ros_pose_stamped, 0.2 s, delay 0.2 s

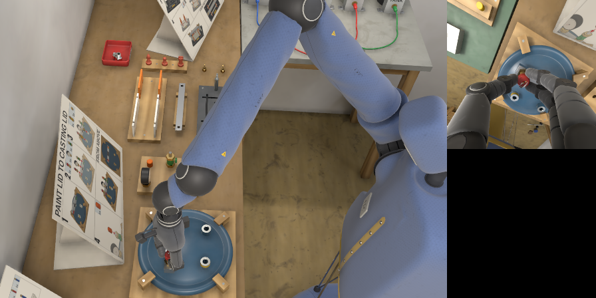R 642 174 127, 0 1 -100, 57 -82 -1, 12, tips 0 -17 176, 15 17 177, -15 18 178. Base. Camera 467 826 1389, 6 -63 -77, -98 -19 7
pose: {position: {x: 0.6423, y: 0.1738, z: 0.1266}, orientation: {x: -0.955, y: -0.297, z: -0.001, w: 0.004}}
gripper: {position: 0.0123}
thumb: {thumb_x: 0.0000, thumb_y: -0.0173, thumb_z: 0.1763}
index: {index_x: 0.0152, index_y: 0.0167, index_z: 0.1772}
middle: {middle_x: -0.0152, middle_y: 0.0184, middle_z: 0.1779}
base: {forward: 0.0000, left: 0.0000, turn_left: 0.000}

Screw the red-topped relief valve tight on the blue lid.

pose: {position: {x: 0.6447, y: 0.1741, z: 0.1270}, orientation: {x: -0.992, y: 0.123, z: -0.002, w: 0.001}}
gripper: {position: 0.0000}
thumb: {thumb_x: 0.0000, thumb_y: 0.0104, thumb_z: 0.1618}
index: {index_x: 0.0152, index_y: -0.0019, index_z: 0.1687}
middle: {middle_x: -0.0152, middle_y: -0.0051, middle_z: 0.1679}
base: {forward: 0.0001, left: -0.0001, turn_left: 0.000}
